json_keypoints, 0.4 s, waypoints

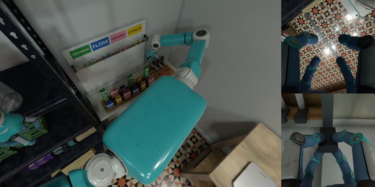R 437 -500 168, 28 -6 -96, 82 54 20, 22, tips 0 -18 122, 19 0 122, 0 18 122, -18 0 121. L 294 359 516, 1 0 -100, 0 -100 0, 48, tips 0 31 123, 30 0 124, 0 -30 124, -30 0 124. Base. Camera -63 188 976, 33 -39 -86, -74 -67 1
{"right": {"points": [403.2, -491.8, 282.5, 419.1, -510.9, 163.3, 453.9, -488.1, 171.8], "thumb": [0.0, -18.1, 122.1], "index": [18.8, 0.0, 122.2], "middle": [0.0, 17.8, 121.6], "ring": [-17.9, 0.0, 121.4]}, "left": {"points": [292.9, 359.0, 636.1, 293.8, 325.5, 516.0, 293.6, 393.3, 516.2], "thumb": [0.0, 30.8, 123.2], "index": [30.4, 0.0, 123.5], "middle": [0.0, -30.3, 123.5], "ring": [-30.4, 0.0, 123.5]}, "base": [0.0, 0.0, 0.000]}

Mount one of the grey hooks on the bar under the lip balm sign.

{"right": {"points": [419.9, -443.5, 425.4, 437.0, -457.9, 306.7, 459.6, -443.0, 311.3], "thumb": [0.0, -9.6, 118.1], "index": [6.8, -1.0, 116.2], "middle": [0.0, 6.2, 116.3], "ring": [-7.6, -0.5, 117.1]}, "left": {"points": [292.9, 359.2, 636.4, 293.8, 325.5, 516.3, 293.6, 393.4, 516.5], "thumb": [0.0, 31.1, 123.3], "index": [30.7, 0.0, 123.6], "middle": [0.0, -30.7, 123.6], "ring": [-30.7, 0.0, 123.6]}}
